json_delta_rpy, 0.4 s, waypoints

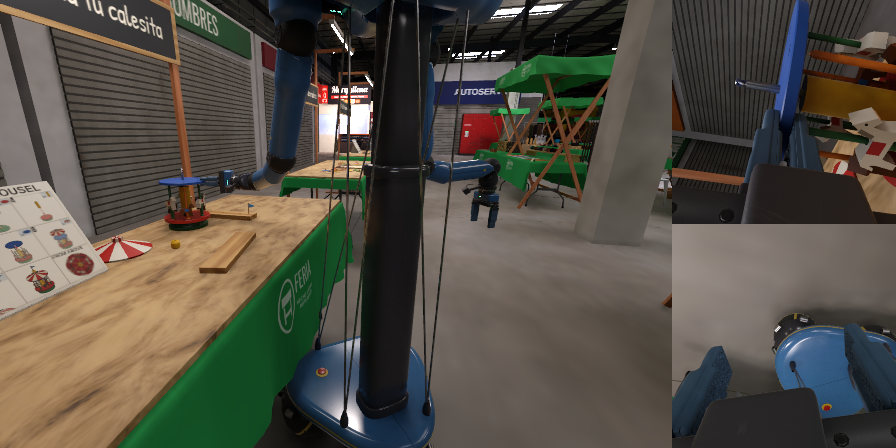R 42 -562 816, 0 0 -100, -98 18 0, 94. L 600 481 963, 38 93 1, -1 1 -100, 10. Base. Camera -838 506 1168, 87 -39 -28, -41 -91 1

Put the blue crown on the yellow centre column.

{"right": {"position": {"x": -0.4, "y": -0.2, "z": 0.1}}, "left": {"position": {"x": -0.1, "y": 0.0, "z": -16.2}, "grip": 0.00}}
